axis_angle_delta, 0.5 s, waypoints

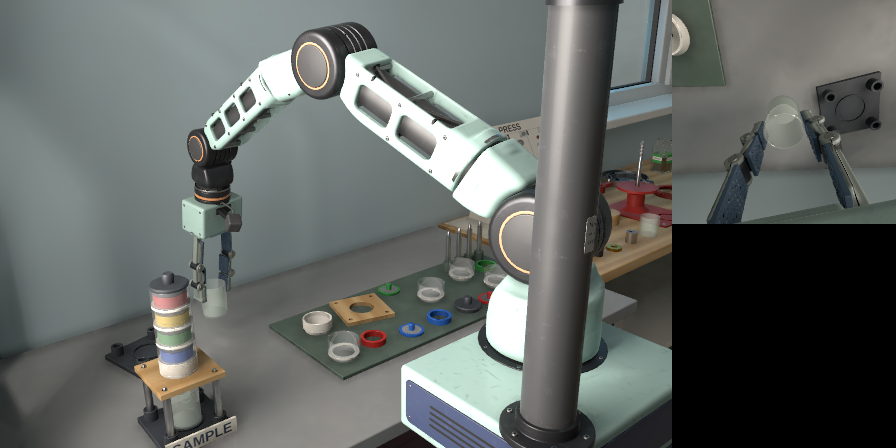R 690 117 896, 14 3 -99, -25 97 -1, 48. Base. Camera -412 620 1436, 76 -55 -34, -60 -80 -3

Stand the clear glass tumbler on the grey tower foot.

position: 1.8 11.6 -0.7; rotation: 0.77 -0.60 0.19 0.3; gripper: 4.6
base: 0.0 0.0 0.0
